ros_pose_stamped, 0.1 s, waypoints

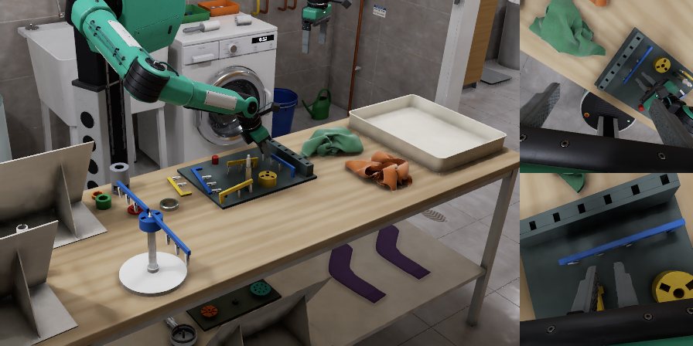R 577 1 76, 19 42 -89, 86 -51 -6, 20. L 652 149 416, 0 0 -100, 0 -100 0, 110. Base. Camera 1459 -1650 1017, -42 77 -48, 87 50 4
right_pose: {position: {x: 0.5769, y: 0.0007, z: 0.0764}, orientation: {x: -0.849, y: -0.472, z: -0.192, w: 0.142}}
right_gripper: {position: 0.0197}
left_pose: {position: {x: 0.6523, y: 0.1494, z: 0.4157}, orientation: {x: -1.000, y: -0.001, z: 0.001, w: 0.000}}
left_gripper: {position: 0.1100}
base: {forward: 0.0000, left: 0.0000, turn_left: 0.000}

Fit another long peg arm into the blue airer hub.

right_pose: {position: {x: 0.6042, y: -0.0067, z: 0.1164}, orientation: {x: -0.951, y: -0.266, z: -0.104, w: 0.120}}
right_gripper: {position: 0.0277}
left_pose: {position: {x: 0.6526, y: 0.1492, z: 0.4156}, orientation: {x: -1.000, y: -0.001, z: 0.000, w: 0.000}}
